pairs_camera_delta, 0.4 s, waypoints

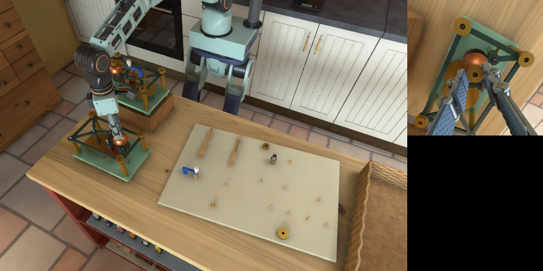R -290 -18 935, -1 63 77, 27 75 -61, 26. Base. Camera 1703, 1 -63 -77

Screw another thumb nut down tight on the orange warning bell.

position x=+1 y=+1 z=+0 rotation rx=-0.7 ry=+33.5 rz=+40.9 grip=-11
